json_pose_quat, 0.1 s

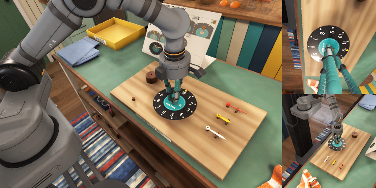R 515 -111 953, 0 0 -100, 60 80 0, 21. Base. Camera 152 -400 1452, 41 58 -70, 72 -68 -14
{"arm": {"position": [0.515, -0.111, 0.953], "rotation": [0.001, 0.316, 0.949, 0.000], "gripper": 0.021}, "base": [0.000, 0.000, 0.000]}

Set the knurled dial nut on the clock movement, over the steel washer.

{"arm": {"position": [0.516, -0.110, 0.952], "rotation": [0.002, 0.263, 0.965, 0.001], "gripper": 0.000}}
